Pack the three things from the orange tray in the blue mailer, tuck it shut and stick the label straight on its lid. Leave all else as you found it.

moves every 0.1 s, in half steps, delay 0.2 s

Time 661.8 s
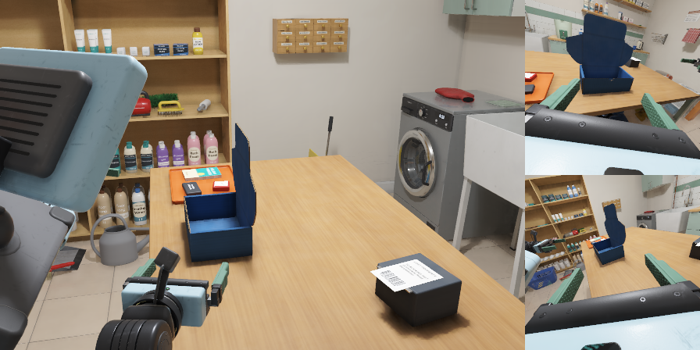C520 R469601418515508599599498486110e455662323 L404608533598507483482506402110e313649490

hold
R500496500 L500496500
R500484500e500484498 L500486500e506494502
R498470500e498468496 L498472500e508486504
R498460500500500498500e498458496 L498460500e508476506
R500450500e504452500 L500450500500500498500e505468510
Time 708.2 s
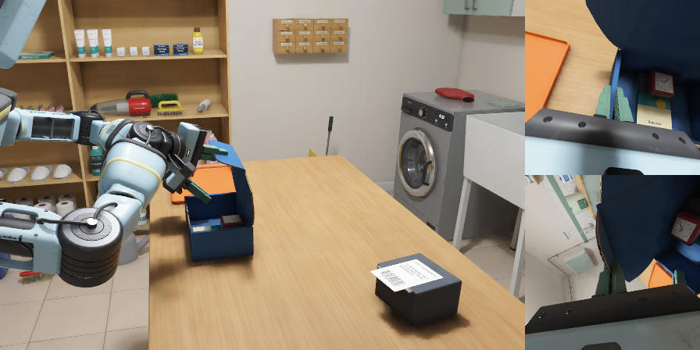C520 R478588523576528559470595494003e431591416 L463629554571569515521500402009e369590599

R502510500508502462500
R504510500508502462500
R504510500508502462500
R504510500508502460500
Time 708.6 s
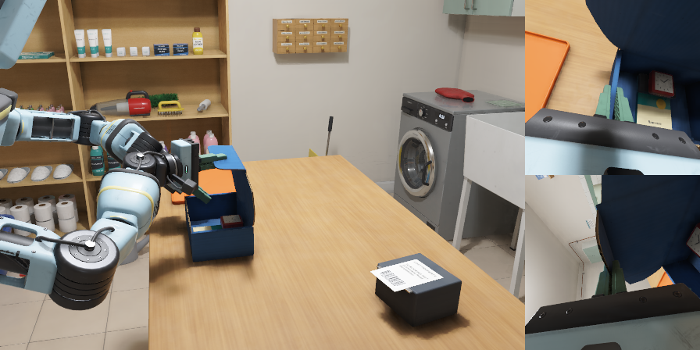C520 R478591523580503561496600500003e429600414 L463629554570569515521500402009e369590599

R504510500508502460500
R504508500508502462500e481530509
R506508500508502462500
R506508500506502464528
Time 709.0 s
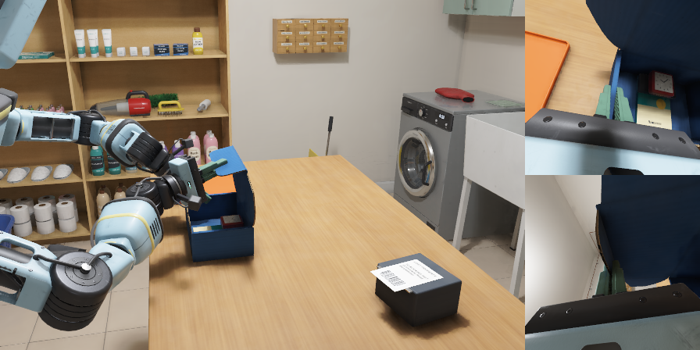C520 R478593523577477560524597506003e424609414 L463629554570569515521500402009e370590599

R502506500503502478500
hold
hold
R498504498
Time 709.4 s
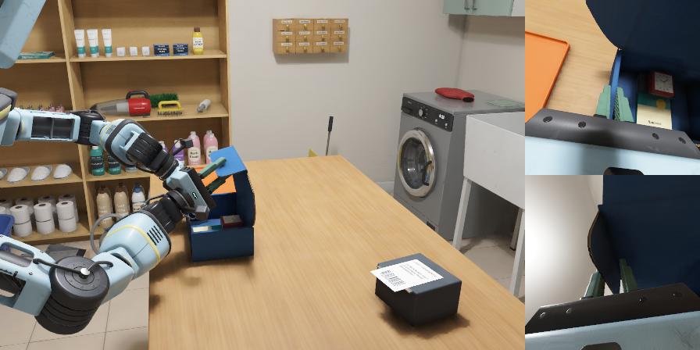C520 R479595523571461559543590509031e422613416 L463629554571569515521500402009e369590599

R483506485
R466510470
R460510462496500498500
R464508464490500497540
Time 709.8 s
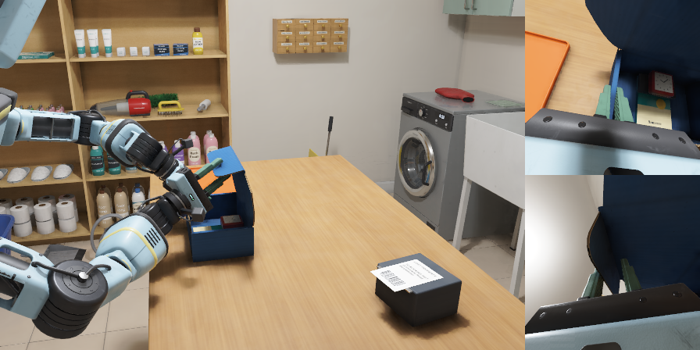C520 R475596520571461558542590509031e421615412 L463629554571569515521500402009e369590599

R476504469482498497540
R489500475474496496540e517472449
R499494478470496496538e525456449
R499494478466496496500
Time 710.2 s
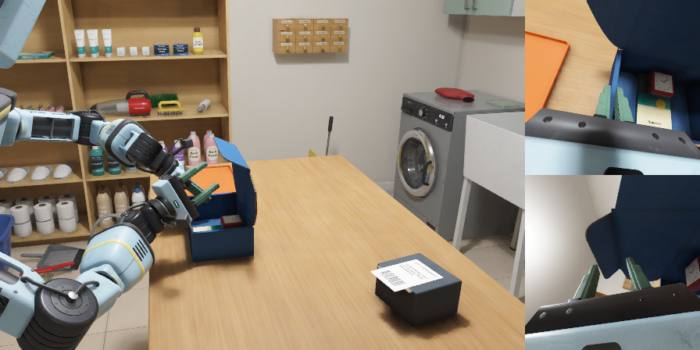C520 R470597513570466563544590500056e420616404 L463629554571569515521500402009e369590599

R499494476464494496500
R499494476464494496500
R499496476464496496500
R499498476462496496500
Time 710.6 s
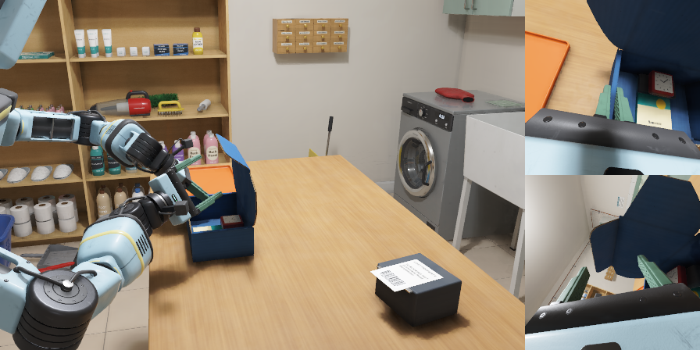C520 R469596507566483573548585477087e426602391 L463629554571569515521500402009e369590599

R501498476462496498500
R502496474464496498500
R500496474464494496500e510410473
R500498474464494496500 L498508502500500502527
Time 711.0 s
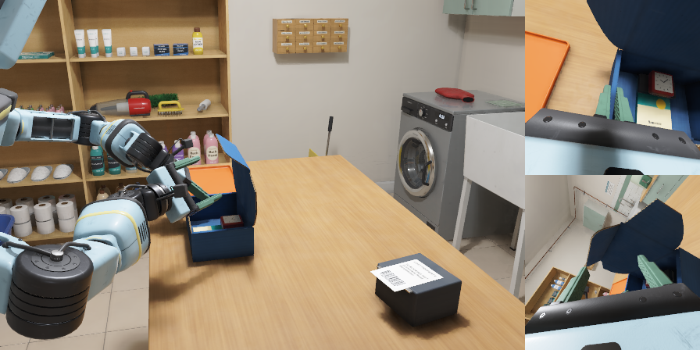C520 R469595502564499577550576459087e429590385 L463629554571569515521500402009e369590599

R500496474464496498500
R500496472462496498500 L498498500
R502496472462496496500 L492474498
R504498472464496496500 L486454497500502498540e493474510
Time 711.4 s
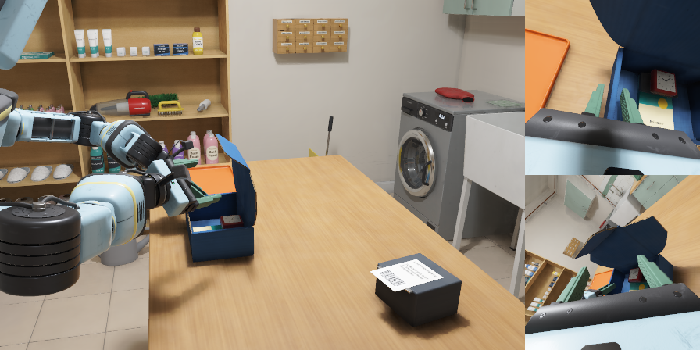C520 R469594496562518577554561442087e430571379 L463630555570570515521500402036e369591599

R509500477464496498500 L490440503500508498540
R515502483464494498500 L497436514500512498538
R527508492462494498500 L509442525498522498500
R536508498462496496500 L520448533498530498500
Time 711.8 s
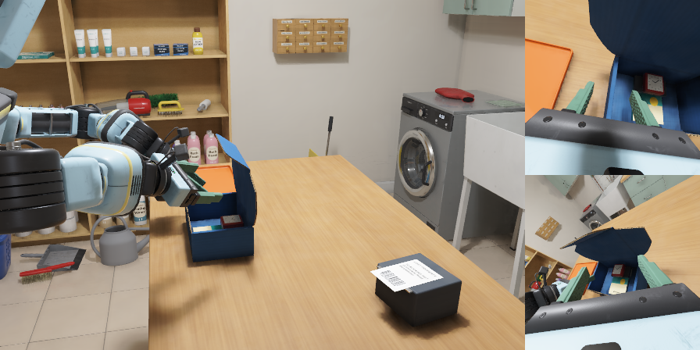C520 R471594491560536571558542430087e428552379 L461620555571569512517500401071e368586601

R544508503462496496500 L528448540500534496500
R548510505464496496500 L528448538500536494500
R550510505464496496500e479434585 L532446530498536494500
R546510505466498498500e481452583 L535450522498532496500
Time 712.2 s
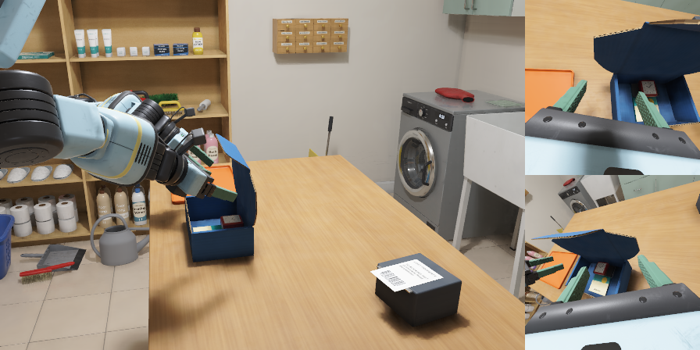C520 R479596490559553562562520424087e425534389 L465608562574567496495500400088e362580605

R536506504474498498500e482464571 L531460512500526496500
R526504502482498499500e485476553 L524470503500518496500
R512502501e492488528 L512486499500510498500
Re497496510
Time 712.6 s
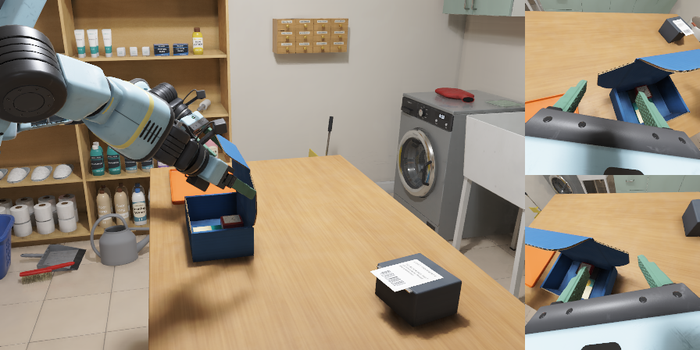C520 R488597491559563550564502423087e421523406 L472598566574565480474500403088e361576606

L500500500
R500504498
hold
hold
